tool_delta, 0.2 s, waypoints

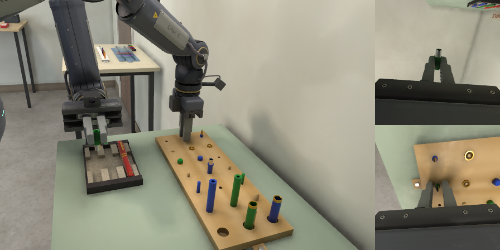R 15 360 697, 0 100 0, 36 0 -93, 18. L -144 239 438, 35 0 -94, 94 0 35, 10. Base. Camera 374, 3 43 90, 100 -6 0

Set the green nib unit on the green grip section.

R500500500500500500482 L500500500500500500490 B500500500
